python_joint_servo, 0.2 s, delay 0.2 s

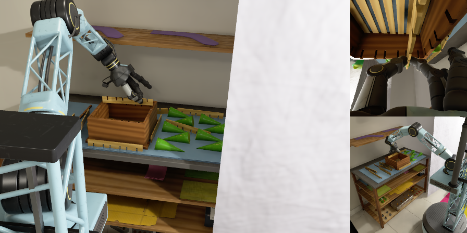R joints -15 51 -15 71 -29 62 21, 901 -66 162, 7 -60 -80, 100 1 8, 0, tips 0 -13 175, 30 99 175, 0 9 177, -30 99 175. Torso joints 457. Base. Camera -562 -349 781, 90 7 -43, 10 -99 4
arm.servo_j([-0.263, 0.890, -0.255, 1.236, -0.514, 1.084, 0.375])
arm.gripper.move(0.000)
arm.move_thumb(0.000, -0.013, 0.175)
arm.move_index(0.030, 0.099, 0.175)
arm.move_middle(0.000, 0.009, 0.177)
arm.move_ring(-0.030, 0.099, 0.175)
torso.move(0.457)
base.move(0.000, 0.000, 0.000)

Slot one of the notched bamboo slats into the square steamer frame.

arm.servo_j([-0.259, 0.890, -0.248, 1.245, -0.504, 1.063, 0.383])
arm.move_thumb(0.000, -0.002, 0.170)
arm.move_middle(0.000, -0.009, 0.169)
